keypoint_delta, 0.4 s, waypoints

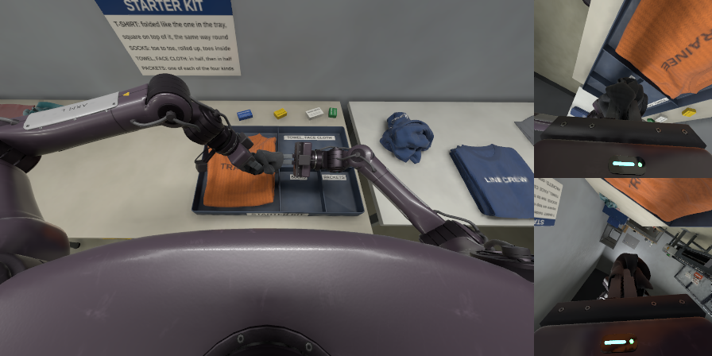R 19 493 321, -100 -3 3, -4 57 -82, 3. L -34 472 286, 50 86 5, -47 22 85, 10. Base. Head 0 63. Camera 713, 0 89 45, 100 0 0

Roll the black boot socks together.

R500500500500502497500495503 L500500500503499496499501504 B500499500 E500500
